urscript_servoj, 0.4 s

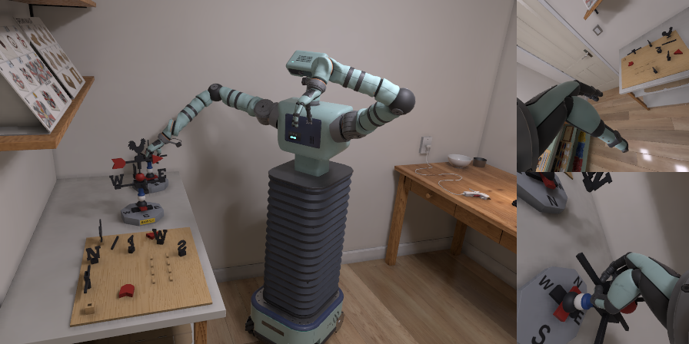R joints 47 105 -81 88 63 -21 47, 414 -667 152, 1 -30 -95, 97 -21 8, 1, tips 15 27 91, 17 44 91, 6 37 56. L joints 118 81 -69 115 131 -109 98, 422 200 501, 0 0 -100, -100 0 0, 81, tips 13 10 103, 18 -89 104, 3 -90 105. Torso joints 294. Base. Camera 1590 913 807, -75 -57 -34, -62 78 4
servoj([0.8260, 1.8252, -1.4136, 1.5333, 1.0967, -0.3590, 0.8209]) # right
rq_move(252) # right
set_thumb([0.015, 0.027, 0.091]) # right
set_index([0.017, 0.044, 0.091]) # right
set_middle([0.006, 0.037, 0.056]) # right
servoj([2.0561, 1.4101, -1.2048, 2.0131, 2.2831, -1.9068, 1.7067]) # left
rq_move(0) # left
set_thumb([0.013, 0.010, 0.103]) # left
set_index([0.018, -0.089, 0.104]) # left
set_middle([0.003, -0.090, 0.105]) # left
set_torso([0.294])
set_base([0.000, 0.000, 0.0000])

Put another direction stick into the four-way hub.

servoj([0.8255, 1.8250, -1.4147, 1.5308, 1.0992, -0.3567, 0.8169]) # right
rq_move(248) # right
set_thumb([0.016, 0.025, 0.091]) # right
set_index([0.016, 0.044, 0.091]) # right
set_middle([0.006, 0.038, 0.054]) # right
servoj([2.0569, 1.4093, -1.2051, 2.0132, 2.2833, -1.9073, 1.7078]) # left
set_base([0.000, 0.000, -0.0002])
